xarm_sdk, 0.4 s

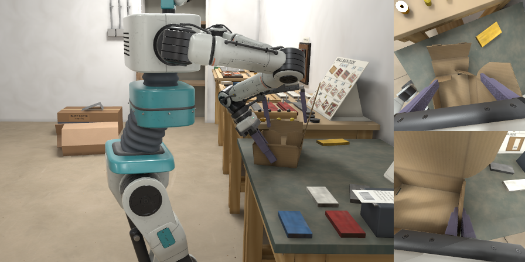R 406 -100 810, 51 -33 -79, -54 -84 0, 9. L 546 78 893, 17 -9 -98, 84 -51 19, 128. Base. Camera -199 -1328 1225, 26 94 -23, 96 -26 0
right.set_servo_cartesian([406.4, -99.6, 809.7, 179.7, -37.4, -32.1])
right.set_gripper_position(57)
left.set_servo_cartesian([546.0, 78.0, 893.1, 168.8, -0.7, 59.0])
left.set_gripper_position(848)
base.move(0.0, 0.0, 0.0)

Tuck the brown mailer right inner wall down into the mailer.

right.set_servo_cartesian([407.0, -97.7, 810.8, 180.0, -37.8, -31.1])
right.set_gripper_position(1)
left.set_servo_cartesian([527.8, 83.5, 882.0, 178.7, -0.3, 58.8])
left.set_gripper_position(593)
